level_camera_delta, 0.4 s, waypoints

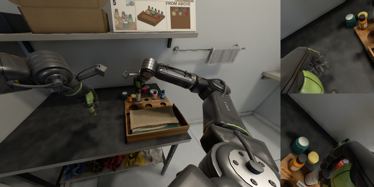R -14 332 497, -2 100 7, -33 -7 94, 14, tips 15 30 125, 24 58 125, 6 58 125, -10 43 56, -22 42 50. L -192 285 285, 14 99 -10, 32 -14 -94, 46, tips 15 -16 124, 21 -77 125, 4 -78 125, -13 -78 122, -28 -80 109. Base. Head -33 35. Camera 445, 0 58 81, 100 0 0

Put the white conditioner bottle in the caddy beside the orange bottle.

R501503501500500500487t500510498i499495498m500495498r500500500l500500500 L500500500500500500499t500500500i500499499m500500500r500500500l500501500 B500500500 E501500
